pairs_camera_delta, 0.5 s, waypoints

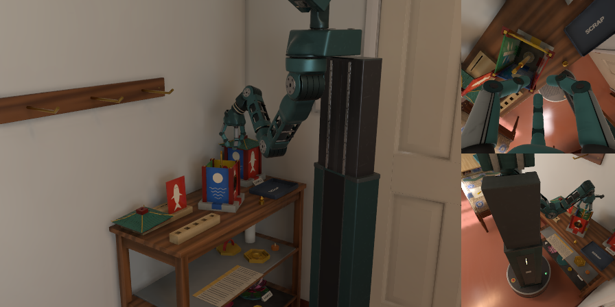R 12 -38 2051, -4 94 34, 94 15 -30, 34, tips 0 -25 152, 22 13 153, -22 13 153. Base. Camera 782, -1 -96 -26

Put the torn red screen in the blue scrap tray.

position x=+11 y=+29 z=+18 rotation rx=-3.5 ry=+3.2 rz=+0.4 thumb thumb_x=+0 thumb_y=-1 thumb_z=+1 index index_x=+0 index_y=+0 index_z=+0 middle middle_x=-1 middle_y=+0 middle_z=+0 | base forward=+0 left=+0 turn_left=+0.0
